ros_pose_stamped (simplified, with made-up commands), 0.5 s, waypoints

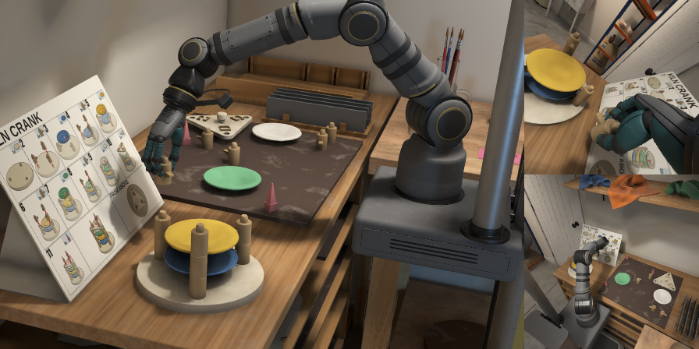R 531 246 1009, 0 -1 -100, 33 94 -1, 21, tips 14 23 104, 18 56 105, 4 57 104. Base. Camera -5 1542 1589, 24 -89 -39, -96 -28 6
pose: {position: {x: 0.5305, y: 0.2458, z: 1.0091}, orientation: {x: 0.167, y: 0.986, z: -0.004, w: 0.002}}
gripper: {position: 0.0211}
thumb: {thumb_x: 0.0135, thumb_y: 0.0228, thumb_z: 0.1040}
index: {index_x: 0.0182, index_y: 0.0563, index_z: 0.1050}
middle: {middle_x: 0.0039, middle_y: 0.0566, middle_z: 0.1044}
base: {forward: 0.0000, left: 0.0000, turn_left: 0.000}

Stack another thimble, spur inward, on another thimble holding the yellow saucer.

pose: {position: {x: 0.4930, y: 0.3427, z: 1.0166}, orientation: {x: -0.050, y: 0.999, z: -0.002, w: 0.001}}
gripper: {position: 0.0063}
thumb: {thumb_x: 0.0153, thumb_y: 0.0370, thumb_z: 0.0999}
index: {index_x: 0.0175, index_y: 0.0460, index_z: 0.1021}
middle: {middle_x: 0.0033, middle_y: 0.0527, middle_z: 0.1035}
base: {forward: 0.0002, left: -0.0001, turn_left: 0.000}
